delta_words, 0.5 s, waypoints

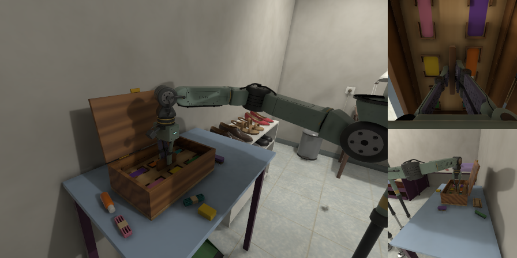R -93 365 614, 0 100 -1, -80 1 61, 12. Base. Camera 456, 1 36 93, 100 -3 0

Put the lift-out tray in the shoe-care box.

R tipaway 0 open 15 B500500500
